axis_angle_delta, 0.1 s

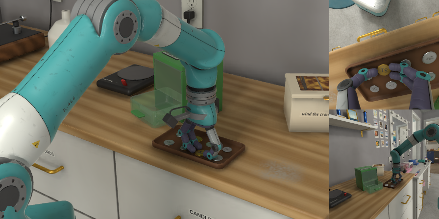R 447 313 3, 0 0 -100, -43 90 0, 19, tips 0 -18 108, 10 15 109, -10 16 109. Camera 173 -649 574, 18 89 -42, 98 -21 -2

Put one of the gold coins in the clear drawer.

position: 0.0 0.0 1.0; rotation: -0.83 0.55 0.07 0.1; gripper: 0.4; thumb: 0.0 0.5 -0.2; index: 0.0 -0.3 -0.1; middle: 0.0 -0.4 -0.1
